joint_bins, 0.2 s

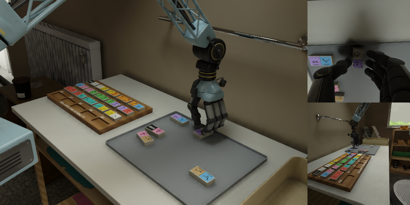R joints 13 53 -10 87 8 41 86, 766 -260 813, -2 -4 -100, -36 -93 4, 39, tips 0 -32 176, 30 30 178, 0 30 178, -30 30 178. Torso joints 504. Camera -145 -607 1365, 76 47 -44, 53 -85 1

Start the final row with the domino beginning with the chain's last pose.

128 128 128 128 128 129 128 66 128 128 128 128 128 128 128 128 128 128 128 128 128
